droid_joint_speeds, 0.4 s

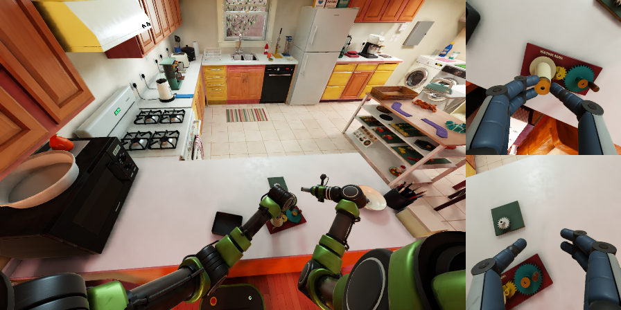R joints 42 7 102 53 -98 61, 547 -449 1070, 56 -10 -82, -21 -98 -2, 54, tips 0 -36 146, 12 35 147, -12 35 147. L joints -53 25 79 8 -65 167, 447 -263 1040, 0 0 -100, 43 -90 0, 15, tips 0 17 144, 12 -15 145, -12 -15 145. Torso joints 800. Base. Camera 130 6 1808, 69 -5 -72, -6 -100 1

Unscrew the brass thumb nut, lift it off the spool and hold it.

[0.00, 0.00, 0.00, 0.00, 0.00, 0.00, 0.57, 0.000, 0.000, 0.000, 0.000, 0.000, 0.000, 0.000, 0.000, 0.000, 0.16, 0.17, -0.26, 0.97, -0.50, -1.69, 0.82, 0.000, 0.039, 0.011, 0.000, -0.027, 0.008, 0.000, -0.027, 0.006, 0.000, 0.000, 0.000, 0.000]
